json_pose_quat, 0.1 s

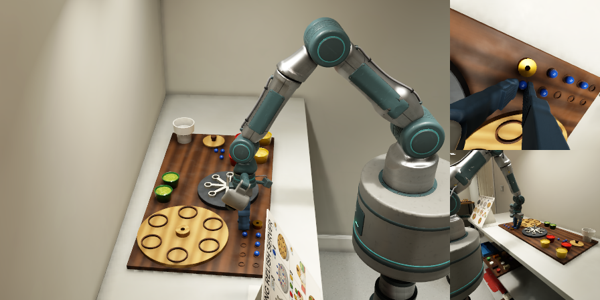R 520 152 887, -2 20 -98, -10 98 20, 13. Base. Camera 414 1546 2026, 10 -84 -53, -99 -11 0
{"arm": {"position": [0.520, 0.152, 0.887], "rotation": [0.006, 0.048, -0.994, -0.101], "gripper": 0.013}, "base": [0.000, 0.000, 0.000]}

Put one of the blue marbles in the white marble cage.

{"arm": {"position": [0.521, 0.148, 0.896], "rotation": [0.006, 0.044, -0.994, -0.096], "gripper": 0.009}}
